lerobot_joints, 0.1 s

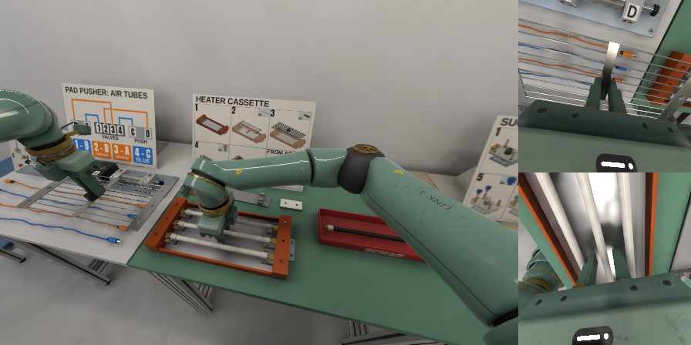R joints 90 4 -92 93 -134 106 -15, 420 56 27, 0 0 -100, 95 -32 0, 28. L joints 114 58 -107 86 130 -103 40, 536 386 123, 0 0 -100, -33 -94 0, 14. Torso joints 282. Base. Head -8 43. Camera 172 -11 472, 73 -10 -68, -13 -99 0
{"right_j1.pos": 89.5, "right_j2.pos": 3.6, "right_j3.pos": -92.4, "right_j4.pos": 92.7, "right_j5.pos": -133.8, "right_j6.pos": 105.6, "right_j7.pos": -15.1, "right_grip.pos": 26, "left_j1.pos": 114.3, "left_j2.pos": 58.0, "left_j3.pos": -107.2, "left_j4.pos": 86.4, "left_j5.pos": 130.3, "left_j6.pos": -103.2, "left_j7.pos": 40.1, "left_grip.pos": 12, "t1.pos": 281.6, "forward.pos": 0.0, "left.pos": 0.0, "turn_left.pos": 0.0, "pan.pos": -7.6, "tilt.pos": 42.7}

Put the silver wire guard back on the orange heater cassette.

{"right_j1.pos": 89.7, "right_j2.pos": 3.8, "right_j3.pos": -92.4, "right_j4.pos": 92.8, "right_j5.pos": -133.7, "right_j6.pos": 105.7, "right_j7.pos": -15.1, "right_grip.pos": 26, "left_j1.pos": 114.4, "left_j2.pos": 58.0, "left_j3.pos": -107.2, "left_j4.pos": 86.5, "left_j5.pos": 130.4, "left_j6.pos": -103.4, "left_j7.pos": 40.2, "left_grip.pos": 0, "t1.pos": 281.6, "forward.pos": 0.0, "left.pos": -0.1, "turn_left.pos": 0.0, "pan.pos": -7.4, "tilt.pos": 42.8}
